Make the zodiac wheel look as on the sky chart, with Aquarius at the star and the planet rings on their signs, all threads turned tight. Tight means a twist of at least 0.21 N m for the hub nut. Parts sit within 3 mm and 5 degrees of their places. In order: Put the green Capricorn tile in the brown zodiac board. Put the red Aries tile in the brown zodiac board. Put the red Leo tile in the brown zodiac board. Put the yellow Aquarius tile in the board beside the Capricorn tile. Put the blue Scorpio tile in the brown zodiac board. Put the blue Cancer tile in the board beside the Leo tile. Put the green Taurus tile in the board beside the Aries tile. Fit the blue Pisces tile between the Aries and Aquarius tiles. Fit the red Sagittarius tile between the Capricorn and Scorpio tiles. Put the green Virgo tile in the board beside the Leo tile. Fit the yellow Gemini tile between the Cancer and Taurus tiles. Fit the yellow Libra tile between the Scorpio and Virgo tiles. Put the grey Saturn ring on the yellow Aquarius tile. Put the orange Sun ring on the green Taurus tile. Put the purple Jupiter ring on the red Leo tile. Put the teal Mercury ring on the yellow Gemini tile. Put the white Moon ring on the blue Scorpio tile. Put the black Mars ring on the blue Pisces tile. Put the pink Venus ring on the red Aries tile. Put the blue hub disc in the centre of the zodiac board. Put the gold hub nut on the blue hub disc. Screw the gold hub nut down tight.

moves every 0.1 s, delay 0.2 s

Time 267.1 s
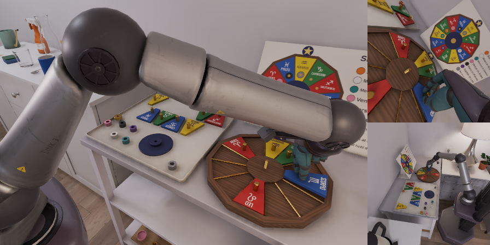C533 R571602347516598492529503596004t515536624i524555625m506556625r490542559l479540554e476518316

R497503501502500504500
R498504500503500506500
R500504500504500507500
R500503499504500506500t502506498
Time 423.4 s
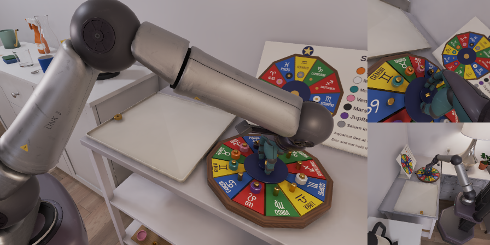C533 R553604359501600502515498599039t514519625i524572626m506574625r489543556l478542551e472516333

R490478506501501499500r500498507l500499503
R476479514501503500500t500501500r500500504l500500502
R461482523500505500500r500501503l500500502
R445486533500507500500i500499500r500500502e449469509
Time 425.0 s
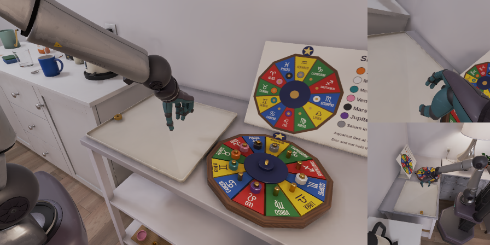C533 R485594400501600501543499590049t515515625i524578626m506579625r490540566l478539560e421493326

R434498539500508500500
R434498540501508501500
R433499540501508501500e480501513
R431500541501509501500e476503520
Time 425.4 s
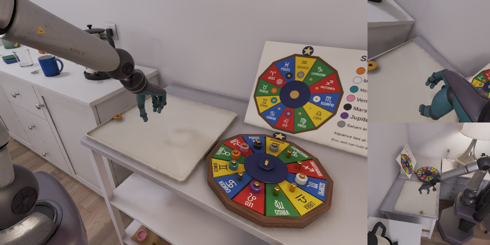C533 R464594413501600500551499586049t515515625i524578626m506579625r490540566l478539560e416493325

R428501543500509500500e471505526
R431505541500509500500
R441510535501508500500
R456515525501506500500
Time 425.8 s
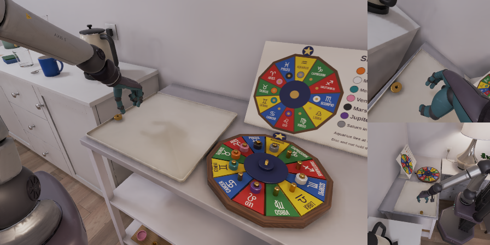C533 R442595427501600500558500581049t515515625i524578626m506579625r490540566l478539560e408494332

R472517515
R485515507
hold
hold
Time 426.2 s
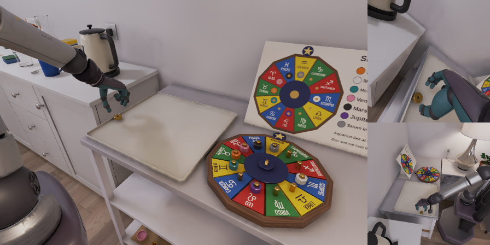C533 R431600434501600500563499578049t515515625i524578626m506579625r490540566l478539560e400497340

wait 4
R501499499
hold
hold
hold
R501507498t500505500i500495500m500495500
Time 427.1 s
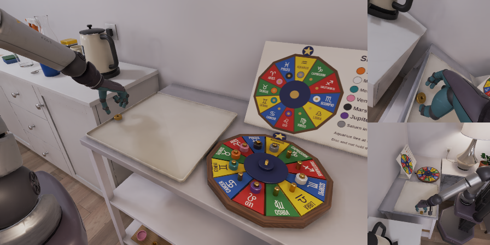C533 R430601434501600500563499578049t515515625i524578626m506579625r490540566l478539560e400497341

R502515497500501501500
R503521497t500505500i500494500m500495500
R502522498t500505500i500494500m500495500
R501518498t500504500i500494500m500495500
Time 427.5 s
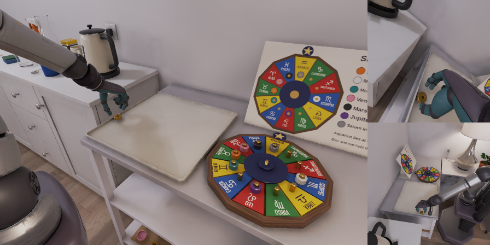C533 R431603434500600500563500578041t515519625i524574626m506575625r490540566l478539560e399497342

R500513499t500505500i500494500m500495500
R500507499t500505500i500494500m500495500
Rt500505500i500494500m500495500
Rt499500500i499499500m500495500
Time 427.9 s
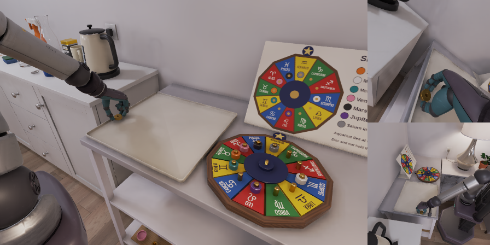C533 R431609434500600500563500577028t515524625i524566626m506568625r490540566l478539560e397500346

Rt500503499i499497499m500499499
Rt500508498i499496499m500498499r500500499l501501499
Rt501511498i499495499r500500497l501500497
R500500499t501510498m500497499l501500497
Rr500500497l501500497
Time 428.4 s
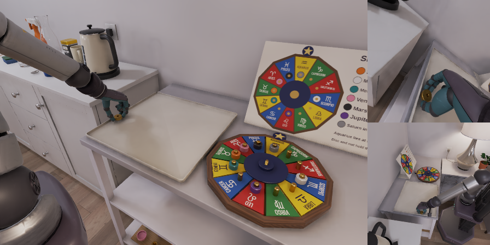C533 R431610434500600500563500577026t515524625i524565626m506566625r490540566l478539559e397500347

R500497499r500500497l501500497
R501490499
R504480497500498500500r500500497l500500498
R510468494500496500500
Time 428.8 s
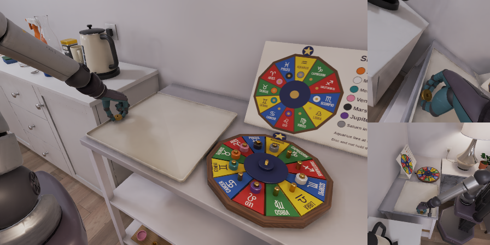C533 R431610434500600500563500577025t515525624i524565626m506566625r490540561l479539555e397499346

R522462486500492500500
R538462476500486500500t501508499r500501498l500501499
R548469469500482500500
R551478468500481500500
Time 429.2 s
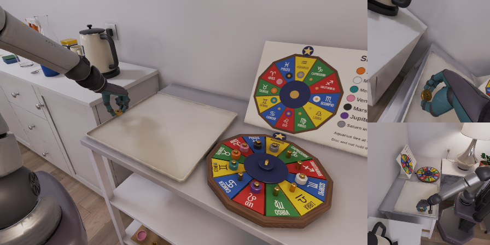C533 R435600431500600500559500581025t515525624i524565626m506566625r490540559l479539554e406495337

R549486470500482500500
R547492471500483500500t501508498r500502499l500501499
R547495471500483500500
R547497470501482500500
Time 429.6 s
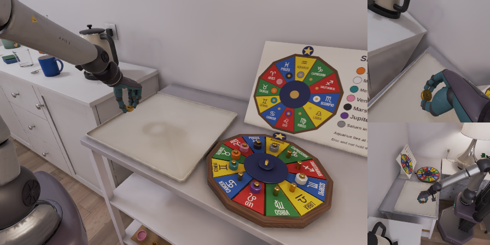C533 R450594422499600499542501591026t515525625i524565626m506566625r490541558l478540553e416493327

R550498469501481499500
R556498465501478499500
R563498462501476500500
R568498459501474500500
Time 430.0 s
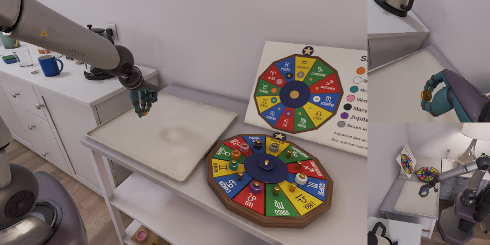C533 R463593413499600499526501596025t515525625i524565626m506566625r490542557l478541552e419493325

R570499458501474500500e538510522
R571499456501473500500
R571499456501473500500
R571499455501474500500
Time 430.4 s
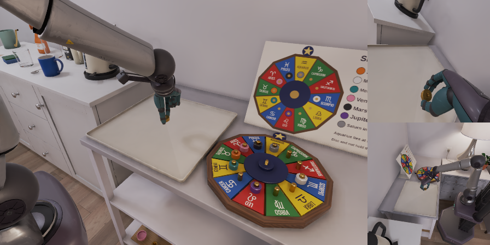C533 R484593401499600499500501600025t515525625i524565626m506566625r490542557l478541552e428494329

R570500455500474500500
R569500455500474500500
R569500456500474500500
R569500456500474500500
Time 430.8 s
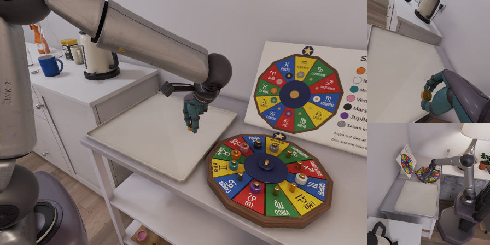C533 R509593386500600500468500595025t515525625i524565626m506566625r490542557l478541552e451503336

R569500456500474500500e567548500
R569501456500474500500e567557497
R566502458500475500500
R558504463500478500500
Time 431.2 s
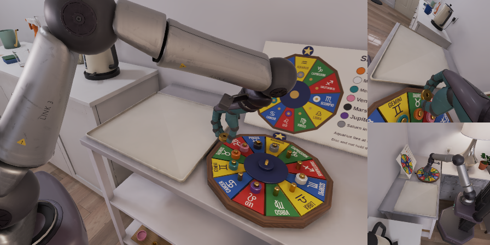C533 R529593373500600500445500583025t515525625i524565626m506566625r490542557l478541552e466512336

R545506471500483500500
R530509480500488499500
R517509488500493499500
R508506494
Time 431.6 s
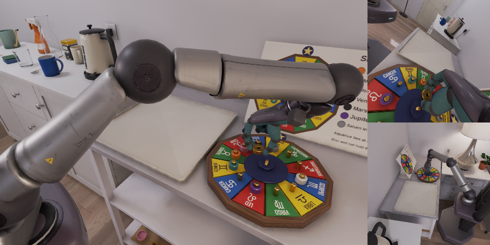C533 R550594360499600500424499566026t515525625i524565626m506566625r490542557l478541552e488536332

hold
hold
hold
hold
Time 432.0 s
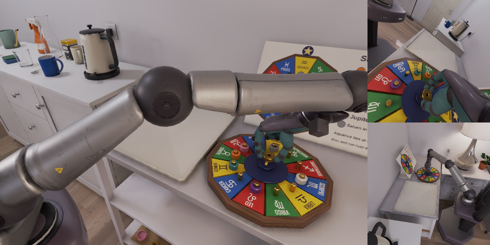C533 R553597358500600500422500562026t515525625i524565626m506566625r490542557l478541552e491540332

hold
hold
R498499501
hold
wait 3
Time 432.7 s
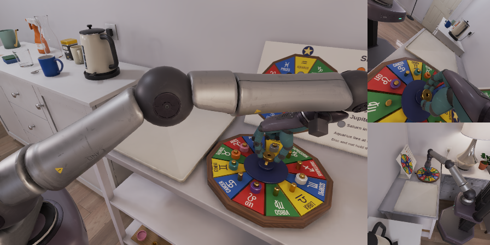C533 R553597358500600500422500562026t515525625i524565626m506566625r490542557l478541552e491540332

R498499500
R497498500
R497499500
R497500500
R498503500
R499505500
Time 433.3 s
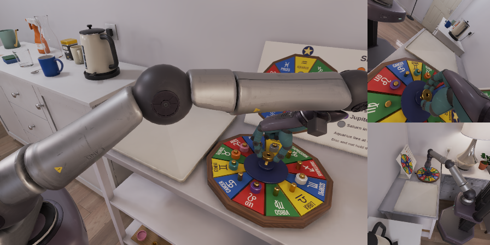C533 R553597358500600500422500562026t515525625i524565626m506566625r490542557l478541552e490539332

R499506499
R499507499
R499506500
R499505500
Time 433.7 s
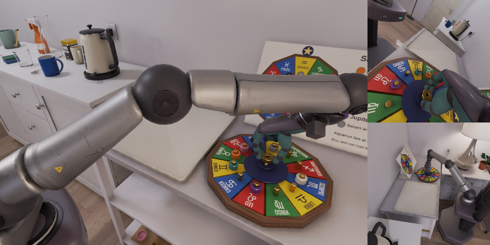C533 R553598358500600500422500562026t515525625i524565626m506566625r490542557l478541552e490539332

hold
hold
R499499500
hold
Rt500508498
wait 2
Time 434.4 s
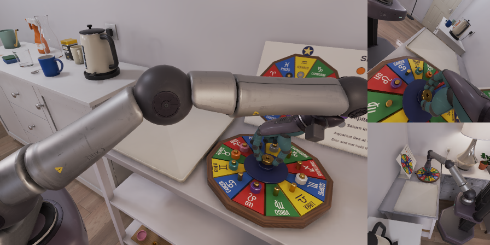C533 R553600358500600500422500562026t515525624i523565626m506566625r490542557l478541552e490540332

hold
R499499500500508500500
R500499500500518500500
R501499499500535500500
R500499500500551500500
R500499499500563500500
R499499499500568500500e454445501
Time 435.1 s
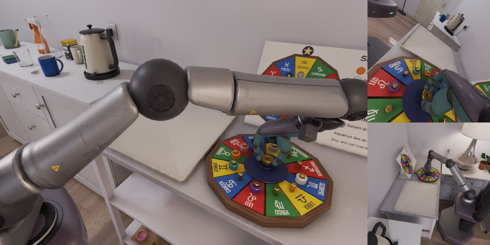C533 R553600358500600500433500574025t514525624i524565626m506566625r490542557l478541552e488535331

R499499499500570499500
R499499499500571499500
R499499498500571499500
R499499498500571499500
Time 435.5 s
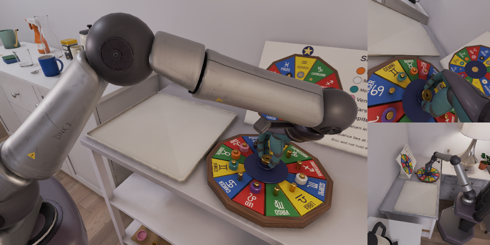C533 R553600359499600500507500600025t514525624i524565626m506566625r490542557l478541552e471515331

R499499498500569499500t503508499i500495499e451478532
R499499498499567499500
R499499498499564499500
R499500499499562499500
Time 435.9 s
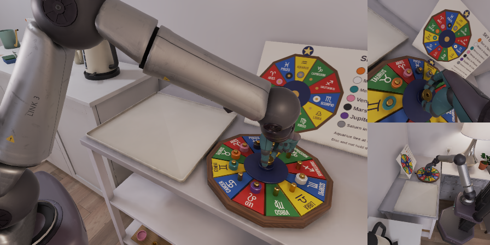C533 R553600359499600500569501573025t513526624i524565626m506567625r490542557l478541552e459507336

R499500499499562499500e465537591
R499499499499562499500
R500497500498564499500
R500495501498566499500
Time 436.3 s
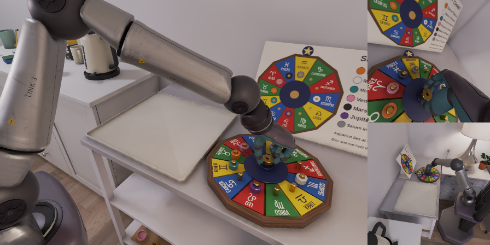C533 R553600358498600502599502511025t515527624i525567626m506567625r490542557l478541552e447510356

R500496501497569499500
R500496501497570499500i498492497e522583541
R499497501497571499500e539570519
R499498500498571500500
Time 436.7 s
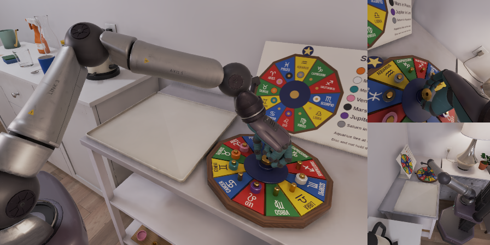C533 R553600358499600502582502443025t515526625i525566626m506566625r490542557l478541552e443533384

R499499500499571501500t503508498i499495498
R499499500499571501500
R498499499499563501500
R498499499499543502500e549516466
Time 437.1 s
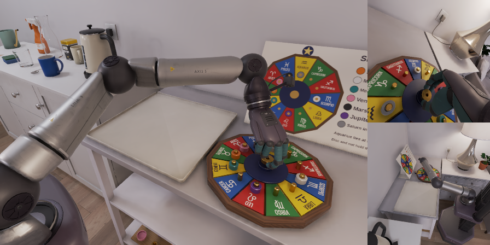C533 R553600358501600501518501402025t514526625i525565625m506566625r490542557l478541552e456552387

hold
hold
hold
R499499499
